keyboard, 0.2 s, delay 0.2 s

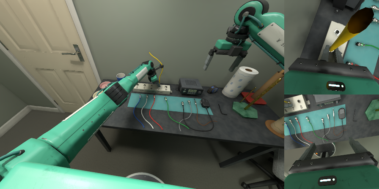R 374 248 441, 0 100 0, 99 0 -12, 110. L 142 537 673, 50 87 2, 5 0 -100, 17. Camera 597, 0 70 72, 100 0 0

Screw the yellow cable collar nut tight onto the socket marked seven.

L> r1 s1 q10 z15
